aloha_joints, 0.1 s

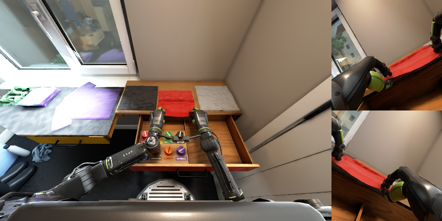R joints -7 12 -13 110 -27 -18 41, 516 -160 119, 74 13 -66, 67 -1 75, 6, tips 15 33 124, 24 51 126, 6 57 125, -10 40 66, -21 39 59. L joints 21 21 -62 102 -54 -57 88, 516 18 121, 74 -14 -66, -66 0 -75, 11, tips 15 -32 124, 24 -55 126, 6 -61 125, -10 -41 66, -21 -39 60. Torso joints 352. Base. Head 0 50. Camera 98 0 654, 64 0 -77, 0 -100 0
[0.369, 0.361, -1.084, 1.785, -0.946, -0.987, 1.537, 0.11, 0.015, -0.032, 0.124, 0.024, -0.055, 0.126, 0.006, -0.061, 0.125, -0.010, -0.041, 0.066, -0.021, -0.039, 0.060, -0.118, 0.202, -0.231, 1.917, -0.470, -0.320, 0.719, 0.06, 0.015, 0.033, 0.124, 0.024, 0.051, 0.126, 0.006, 0.057, 0.125, -0.010, 0.040, 0.066, -0.021, 0.039, 0.059, 0.352, 0.000, 0.000, 0.000, 0.001, 0.873]

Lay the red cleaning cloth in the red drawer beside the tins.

[0.364, 0.361, -1.086, 1.783, -0.954, -0.987, 1.542, 0.02, 0.015, -0.037, 0.124, 0.024, -0.049, 0.125, 0.006, -0.057, 0.125, -0.010, -0.041, 0.066, -0.021, -0.039, 0.060, -0.125, 0.199, -0.228, 1.915, -0.473, -0.312, 0.720, 0.00, 0.015, 0.038, 0.124, 0.024, 0.046, 0.125, 0.006, 0.052, 0.125, -0.010, 0.040, 0.066, -0.022, 0.039, 0.059, 0.352, 0.000, 0.000, 0.000, 0.004, 0.872]
